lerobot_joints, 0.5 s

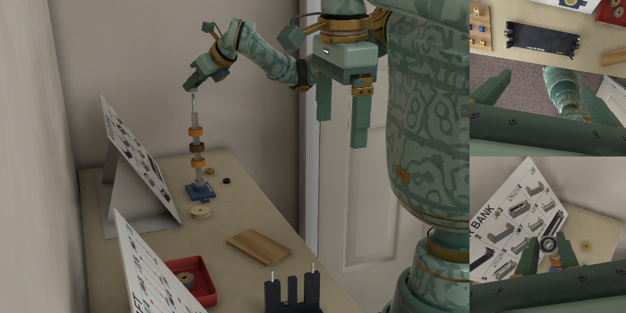R joints 45 46 -24 115 67 -142 -61, 528 -429 319, 52 -56 -64, -74 -67 0, 28. L joints 123 57 -94 108 156 -128 100, 420 278 419, 1 -1 -100, 1 -100 1, 110. Torso joints 367. Base. Camera 722 959 671, -20 -91 -37, -97 23 -4
{"right_j1.pos": 44.6, "right_j2.pos": 46.0, "right_j3.pos": -24.1, "right_j4.pos": 115.0, "right_j5.pos": 66.9, "right_j6.pos": -142.1, "right_j7.pos": -60.9, "right_grip.pos": 26, "left_j1.pos": 122.6, "left_j2.pos": 56.7, "left_j3.pos": -94.0, "left_j4.pos": 108.3, "left_j5.pos": 156.0, "left_j6.pos": -128.3, "left_j7.pos": 99.7, "left_grip.pos": 100, "t1.pos": 366.5, "forward.pos": 0.0, "left.pos": 0.0, "turn_left.pos": 0.0}

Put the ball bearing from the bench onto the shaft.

{"right_j1.pos": 43.4, "right_j2.pos": 46.5, "right_j3.pos": -25.0, "right_j4.pos": 114.9, "right_j5.pos": 64.8, "right_j6.pos": -139.4, "right_j7.pos": -61.5, "right_grip.pos": 17, "left_j1.pos": 122.6, "left_j2.pos": 56.7, "left_j3.pos": -94.0, "left_j4.pos": 108.3, "left_j5.pos": 156.0, "left_j6.pos": -128.2, "left_j7.pos": 99.7, "left_grip.pos": 100, "t1.pos": 366.6, "forward.pos": 0.2, "left.pos": 0.2, "turn_left.pos": 0.0}
